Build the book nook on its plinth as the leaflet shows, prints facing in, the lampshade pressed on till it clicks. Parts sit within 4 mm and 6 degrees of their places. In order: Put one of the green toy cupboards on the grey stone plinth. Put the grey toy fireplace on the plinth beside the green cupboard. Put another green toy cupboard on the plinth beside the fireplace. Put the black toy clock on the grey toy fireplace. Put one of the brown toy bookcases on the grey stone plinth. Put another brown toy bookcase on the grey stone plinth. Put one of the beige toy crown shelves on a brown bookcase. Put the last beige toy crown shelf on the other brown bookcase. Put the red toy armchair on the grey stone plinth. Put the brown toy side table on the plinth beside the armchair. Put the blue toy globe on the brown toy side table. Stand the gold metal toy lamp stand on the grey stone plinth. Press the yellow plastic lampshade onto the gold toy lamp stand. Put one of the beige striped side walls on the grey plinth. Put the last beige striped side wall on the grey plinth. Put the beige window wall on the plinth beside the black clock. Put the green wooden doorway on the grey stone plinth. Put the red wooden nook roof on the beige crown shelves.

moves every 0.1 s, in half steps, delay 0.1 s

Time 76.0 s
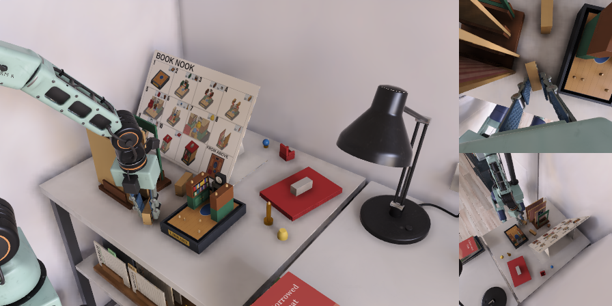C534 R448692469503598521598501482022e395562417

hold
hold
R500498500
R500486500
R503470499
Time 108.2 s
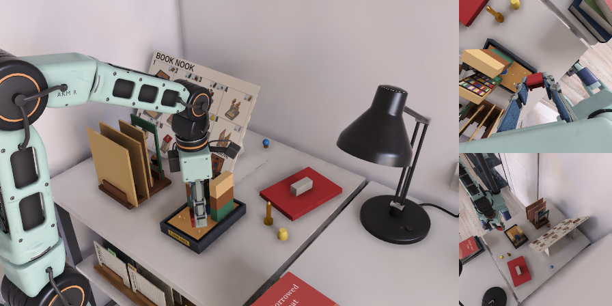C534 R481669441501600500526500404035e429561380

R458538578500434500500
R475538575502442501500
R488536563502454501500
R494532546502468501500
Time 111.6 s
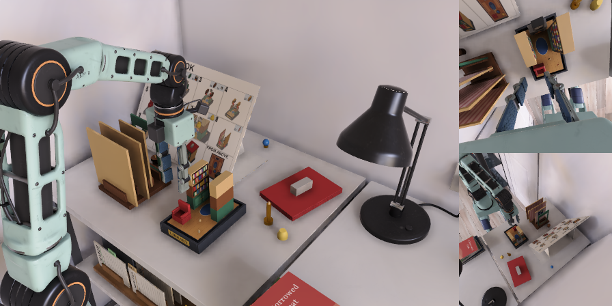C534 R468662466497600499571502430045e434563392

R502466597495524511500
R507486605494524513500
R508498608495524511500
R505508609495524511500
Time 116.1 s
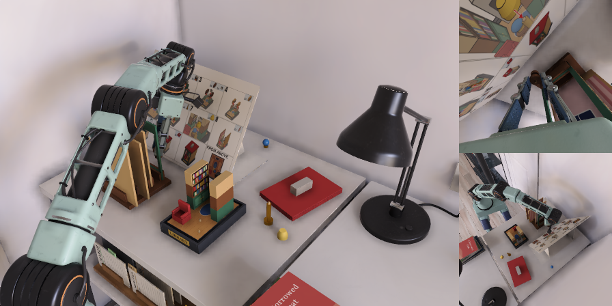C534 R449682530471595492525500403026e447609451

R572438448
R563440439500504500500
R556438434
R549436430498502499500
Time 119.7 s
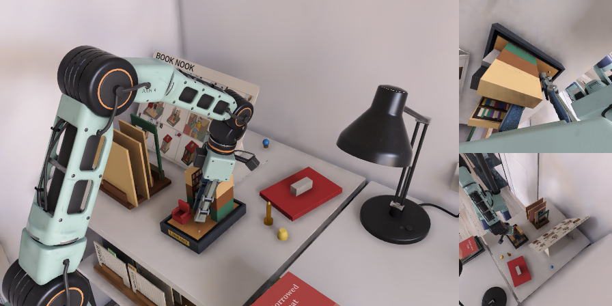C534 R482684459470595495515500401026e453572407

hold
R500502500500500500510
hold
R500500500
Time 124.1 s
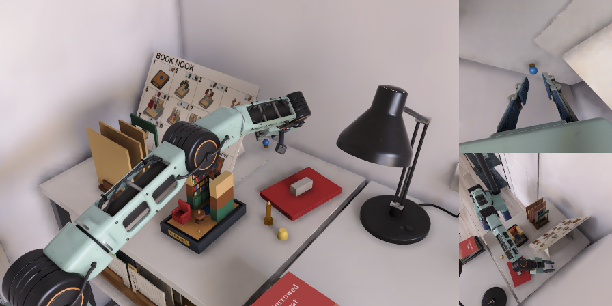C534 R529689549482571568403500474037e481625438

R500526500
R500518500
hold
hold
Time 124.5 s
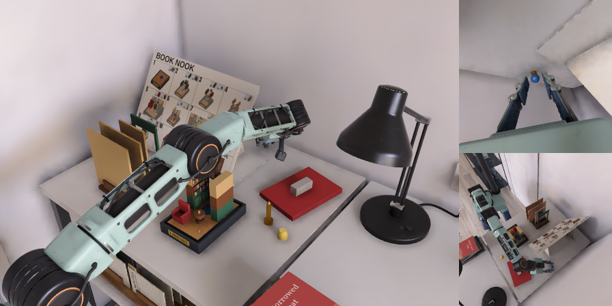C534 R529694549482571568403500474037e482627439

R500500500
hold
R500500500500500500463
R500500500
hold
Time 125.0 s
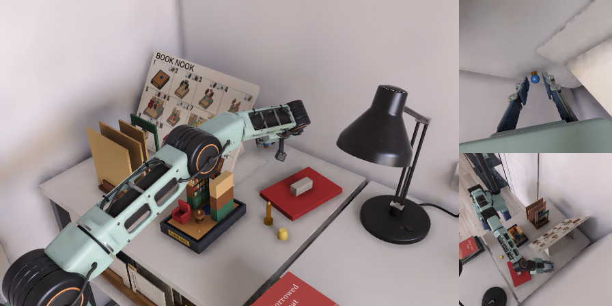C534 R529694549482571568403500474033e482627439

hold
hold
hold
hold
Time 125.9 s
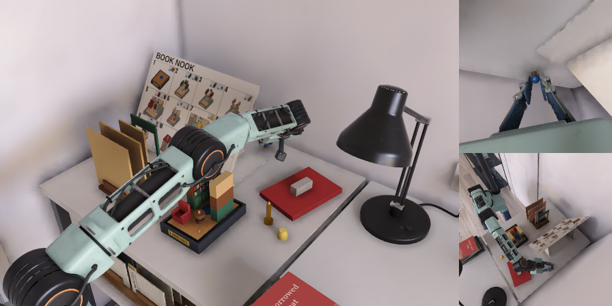C534 R529694549482571568403500474020e484627437

Re520508481
Re520510481
R500498500e518510482
Re518512482
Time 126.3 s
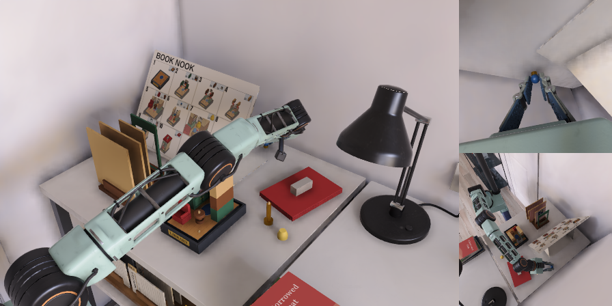C534 R529694549482571568403500474020e489629433

Re517514484
Re517516484
Re516518485
Re512516488
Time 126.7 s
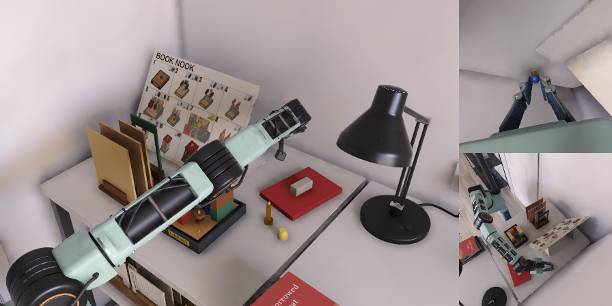C534 R529694549482571568403500474020e492631429

Re512518488
R500500500e513522486
R503492499e510516489
R504478497
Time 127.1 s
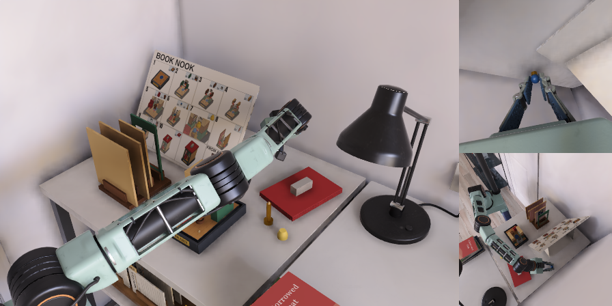C534 R529694549482571568403500474020e495636427

R511462492
R523448480501498498500
R532446471504492491500
R530452470505478480500
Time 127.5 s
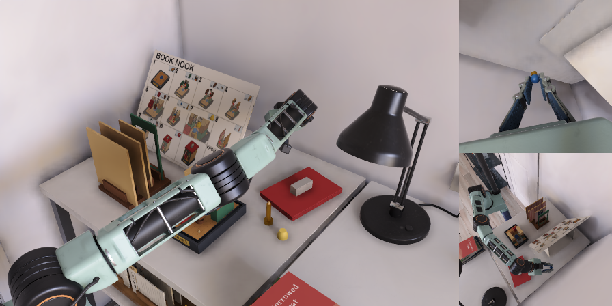C534 R532685546482570569404502473020e496634426

R525458472507470472500
R522462473508468469500
R522460468509468467500
R520462467509466467500
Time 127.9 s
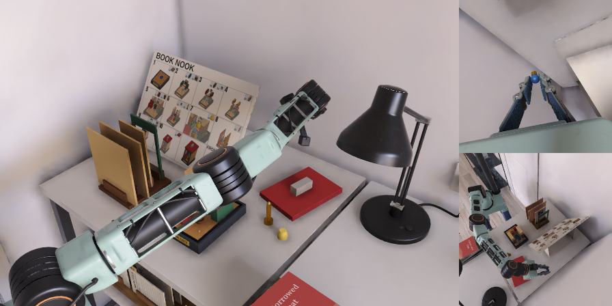C534 R538676540482570569414523454020e497630422

R516464468505468467500
R516468468501472465500
R510468469499474466500
R509470467499474466500
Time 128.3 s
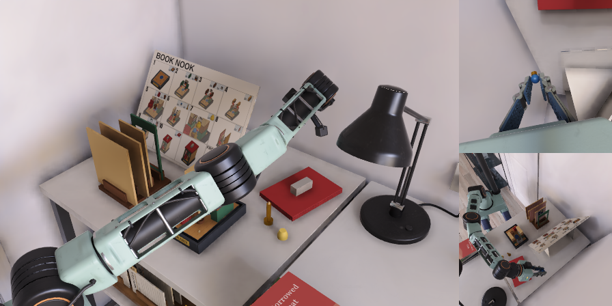C534 R541668533485573567436544437020e499625417

R507472468497474465500
R507472468497476465500
R503472466495474464500
R502472463494472466500e497468465
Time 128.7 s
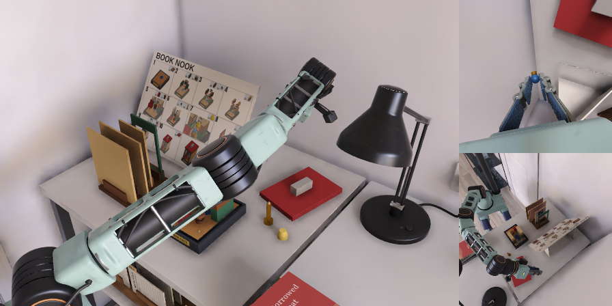C534 R543662526492577563462556426020e499617411

R498472463493472468500e497470465
R495476464493472468500
R491476463491472467500
R490478462491472467500
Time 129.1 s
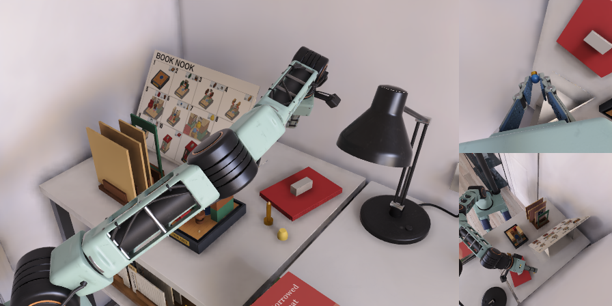C534 R542656518499581558494558419020e498609403

R490478462491470467500
R487478463491470469500
R483480461489470468500
R483482461486470469500
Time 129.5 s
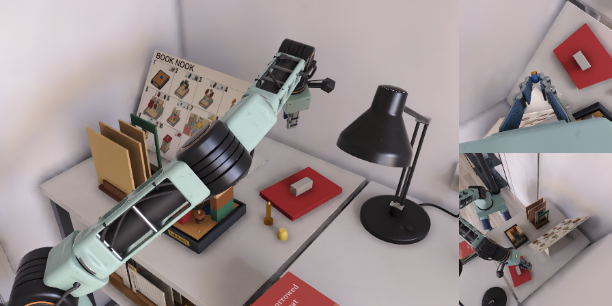C534 R540651509507584554526550418020e495600395

R483482461486468469500
R481482462486468469500e482472467
R478484463485470471500
R476486462485470471500
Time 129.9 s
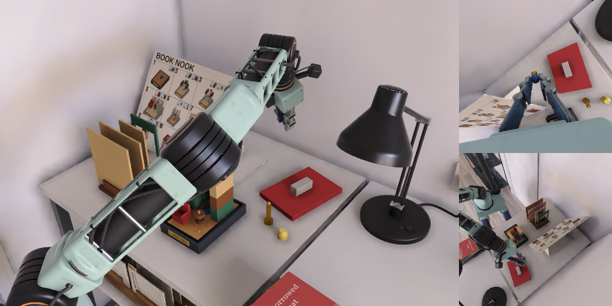C534 R536648501516586548555532423020e491592387

R476486462483468472500
R476486462483466472500
R475488464482468473500
R473488463480468473500
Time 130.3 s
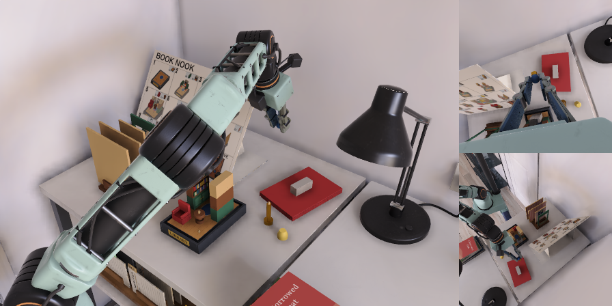C534 R531645492524588542577509437020e485586381

R473488465480468473500e472474475
R471490464479468474500e472476475
R471490464479468474500e469478476
R470490466476468475500e467478480
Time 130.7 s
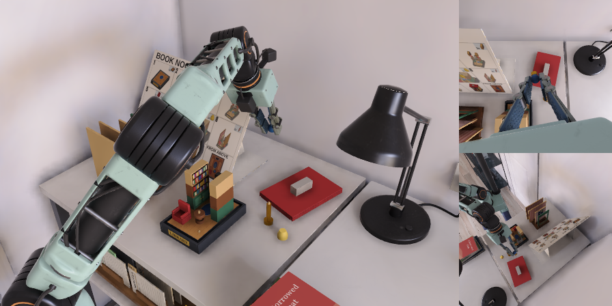C534 R525642484533587536589484458020e479579375

R470492466476468475500e467478482
R467492467476468475500e467478482
R466492468475468477500
R468494469475470479500
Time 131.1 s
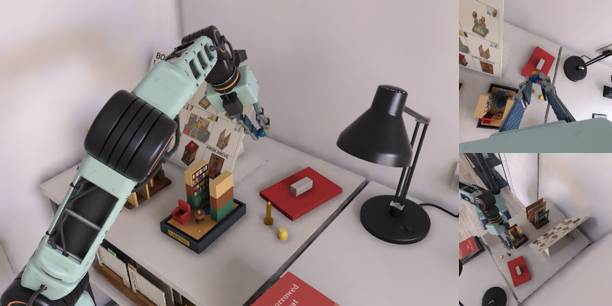C534 R518640477541586530591461486020e471574371

R466496468475470479500
R464496469473470478500
R465496472472470480500
R464498474473470483500
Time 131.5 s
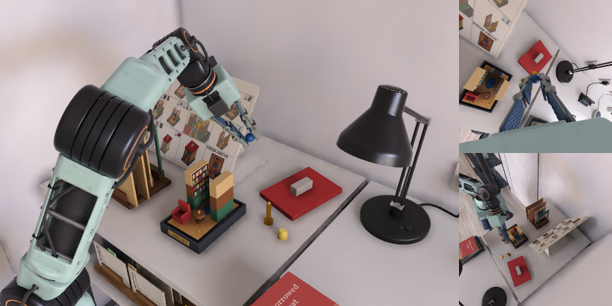C534 R510639470549584524583447515020e464571368

R464498474473470483500
R461500475471472482500
R461502479469472481500
R460504481468472483500
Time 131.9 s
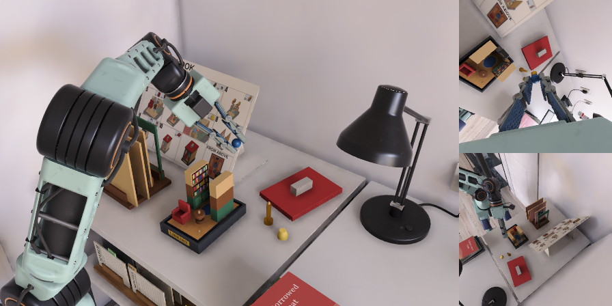C534 R502639465556581518569442544020e459569365

R460508481470474483500
R461512484469474485500
R462516486468474484500
R462518491468474484500
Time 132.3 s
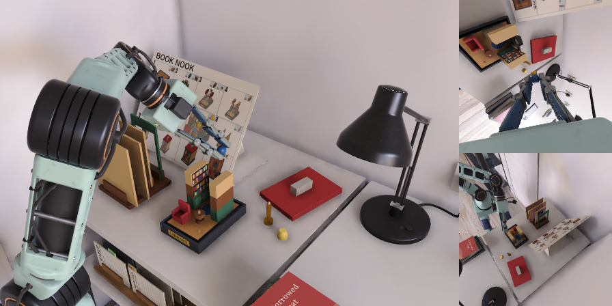C534 R494641461563577512550448570020e456567367

R464522492468474487500
R468528493468476489500
R471534495468476489500
R472538498467474491500
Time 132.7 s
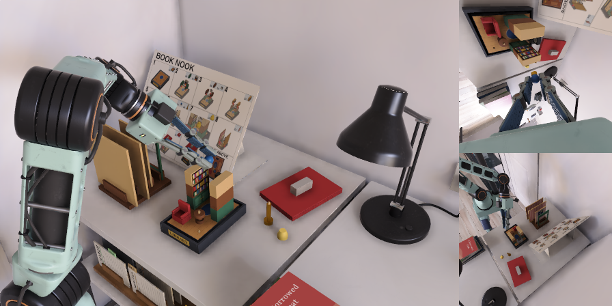C534 R486646459569572506530464588020e451565372

R476542499468470493500
R478546500469468496500
R482552500468468498500e474496527
R486556502469470501500e487500532
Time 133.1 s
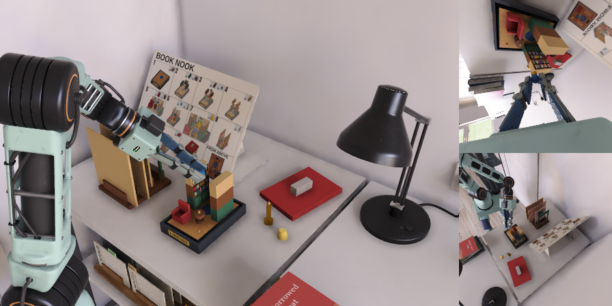C534 R481655459572569505507486599020e441563379

R488560501477476502500e525508536
R492566503488488501500e559518544
R495566502e562524547
R497550501e544520537
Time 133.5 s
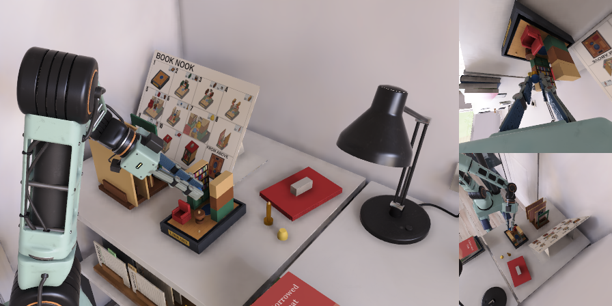C534 R479669459571570504493501600020e446565388

R498528499e525512521
R498512499e512504508
hold
R500500500
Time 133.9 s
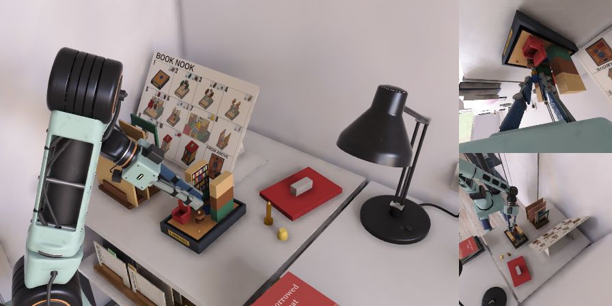C534 R479674459571570504494500600020e452568394

hold
R500504500
R501510498
R503514499
R501512498
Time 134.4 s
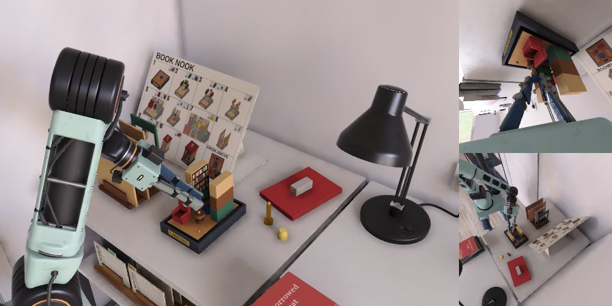C534 R479675459571570504494500600020e453568394

R500510500
R500508500
R500510500
R500510500
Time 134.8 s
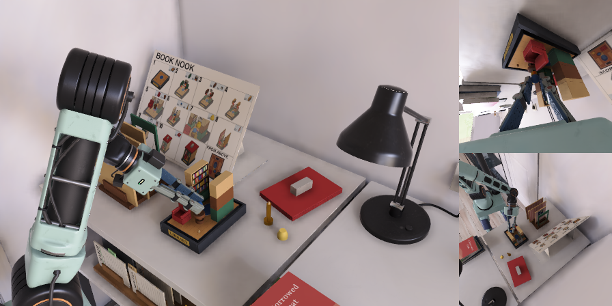C534 R479678459571570504494500600020e455569396

R500506500
R500502500
hold
hold
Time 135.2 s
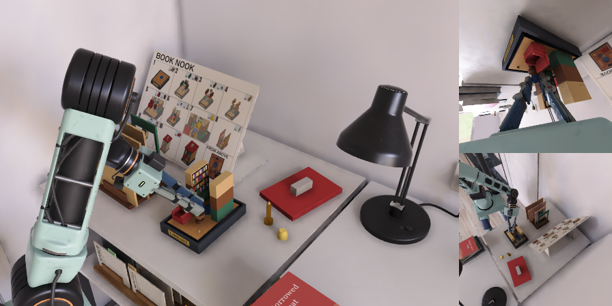C534 R479679459571570504494500600020e456570397

R500500500500500500510
hold
hold
hold
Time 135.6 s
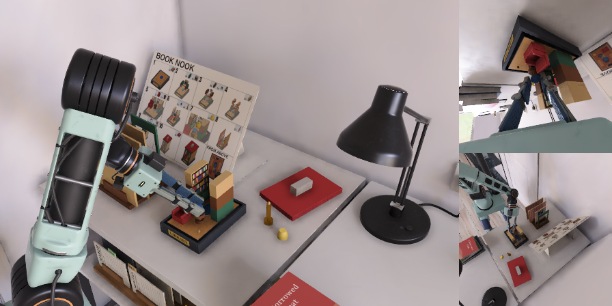C534 R479679459571570504494500600030e456570397

R500492500
R500472500
R500450500499500502500
R503430499500502509500
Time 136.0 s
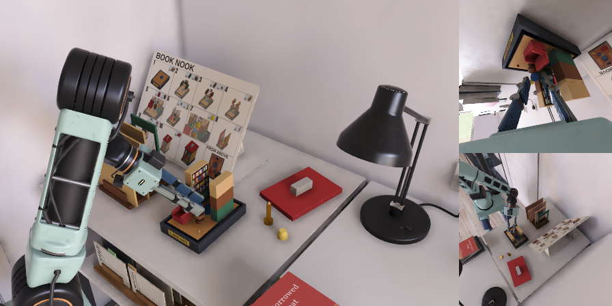C534 R479677459571570504494500600030e453569395

R505428498503506512500
R505444498507510512500e430480451
R506460501509512513500e484494464
R510464498509512513500e533504465
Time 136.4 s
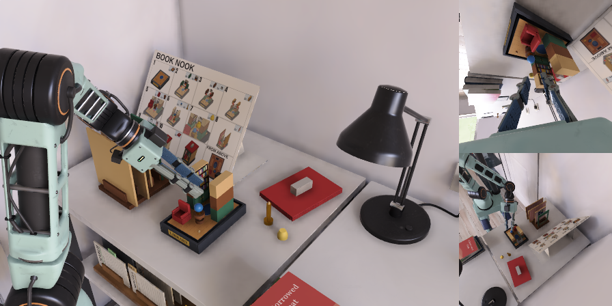C534 R480663459566575504498497600030e437562382

R515458496511514514500e558510461
R532448493515522520500e570516456
R551448491517528526500
R571470490517532530500
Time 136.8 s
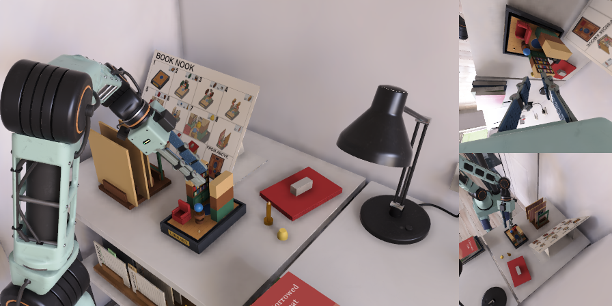C534 R483653458556583503510489599030e448564374

R582494491515534529500
R586516497513534528500
R583530507510536529500e573534515
R582540515510538529500e589548527
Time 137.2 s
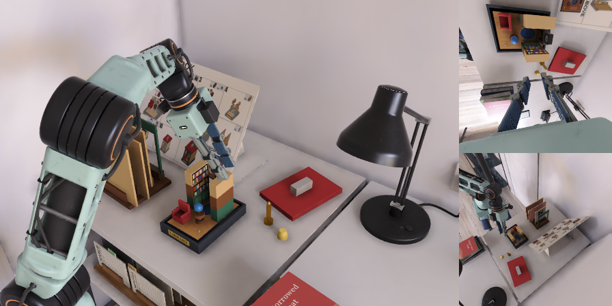C534 R499651456536593502537483591030e461569370

R574550522509538528500
R568558526506538529500
R559564526504536529500
R547566522503534526500
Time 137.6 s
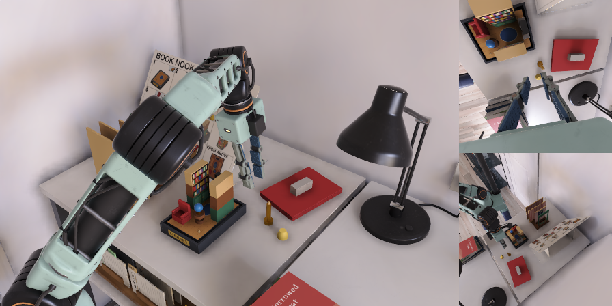C534 R516661461514599500565491576030e481581377

R534558516502528519500
R520544510501516507500
R509530504
R502514501501500498500
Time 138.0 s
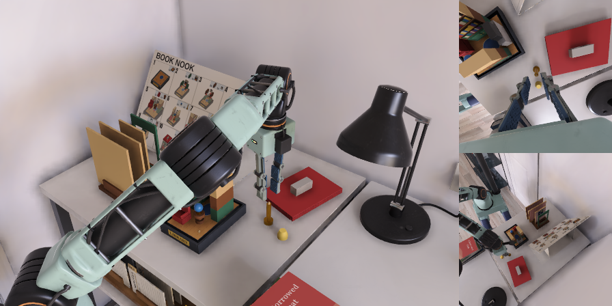C534 R524674464499600499579501561030e491592384

hold
hold
hold
R500512500e508508497
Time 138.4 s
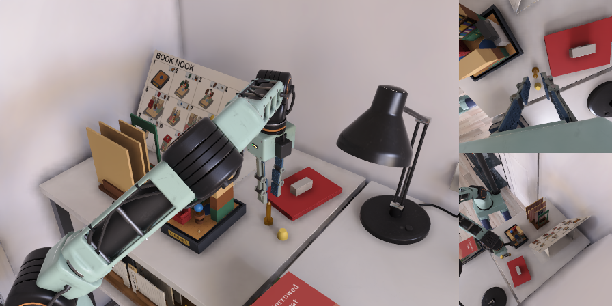C534 R524676465500600500579500561030e492593384

R498524499
R500536500
R500542500
R500544500
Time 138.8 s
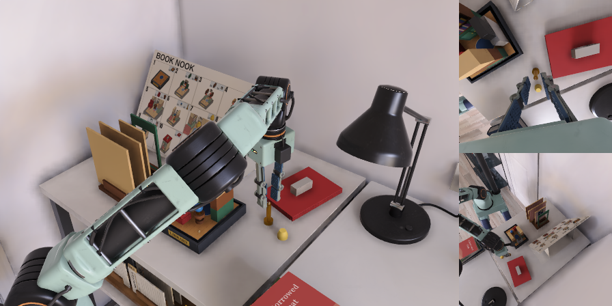C534 R524680464500600500579500561030e493595384

R500538500
R500526500
R500518500
hold
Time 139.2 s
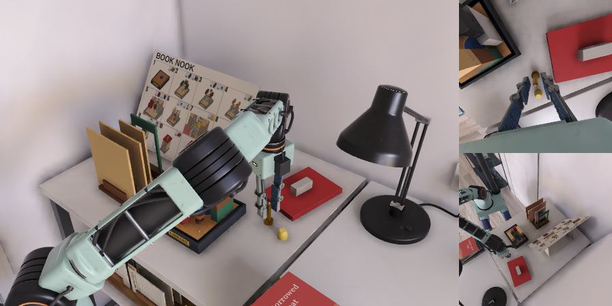C534 R524688464500600500579500561030e495597385

hold
hold
R500500500500500500470
hold
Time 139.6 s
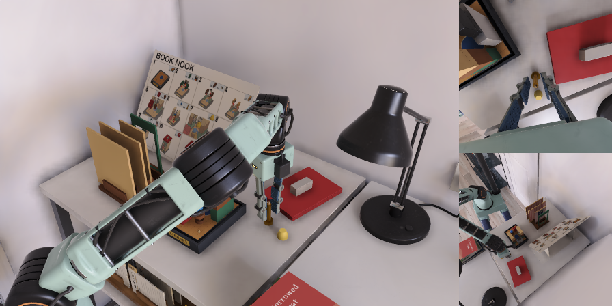C534 R524689464500600500579500561030e495597385

hold
hold
hold
hold
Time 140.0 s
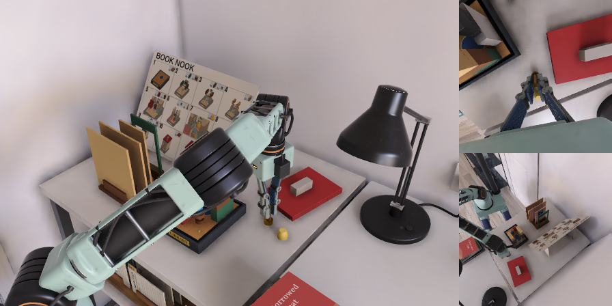C534 R524689464500600500579500561011e495597385

R500492500
R500476500
R491456496
R477444491500502500500e480474486
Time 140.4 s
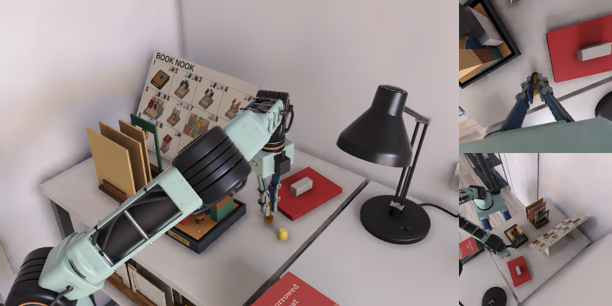C534 R524686464500600500579500561011e495596384

R455442478500506500500e469460472
R431452464499512502500e453446460
R416464453499518502500e440440454
R411476446499520502500e433440450
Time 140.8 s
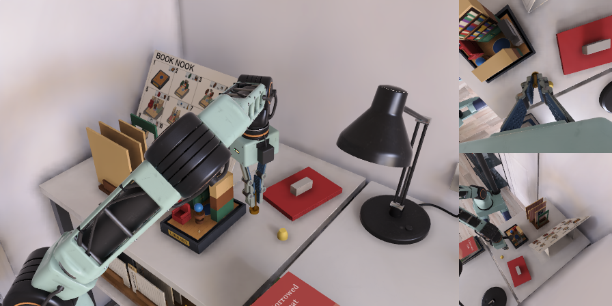C534 R512675459500600500583500555011e487587378

R406486451499516502500e430446457
R402498464499512502500e433454472
R407508482499510502500e448468488
R419512494
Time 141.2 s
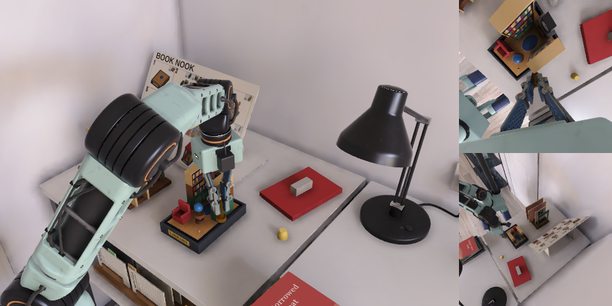C534 R492673450501600500589499546011e472575369

R442518501
R470522503
R486518502
hold
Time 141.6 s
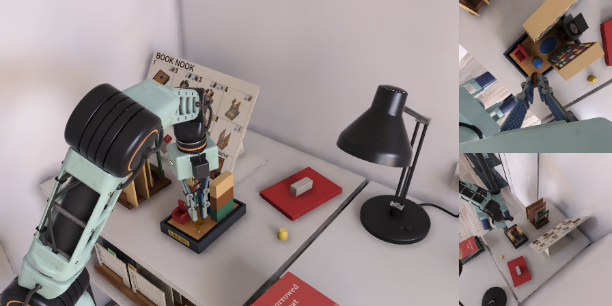C534 R481677449500600500590500544011e466572370

hold
hold
R502508501
R502514501
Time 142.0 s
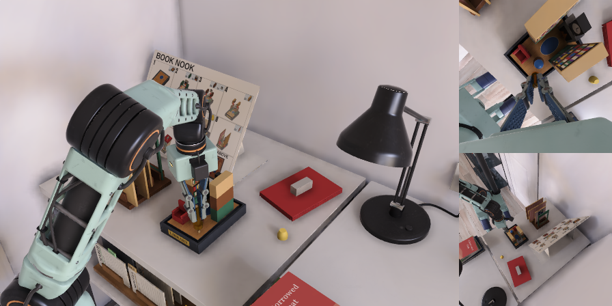C534 R481677450500600500590500544011e467572370

R502514501
R500510500
R500510500
R500510500
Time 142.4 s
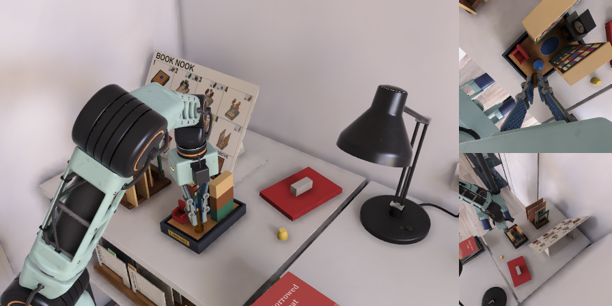C534 R481680450500600500590500544011e468573371

R500508500
R500508500
hold
hold
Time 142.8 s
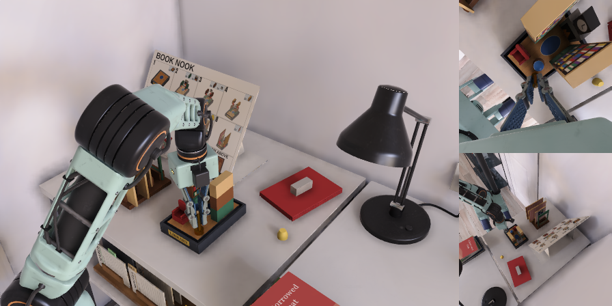C534 R481682450500600500590500544011e469573372

R500502500500500500531
hold
hold
hold
hold
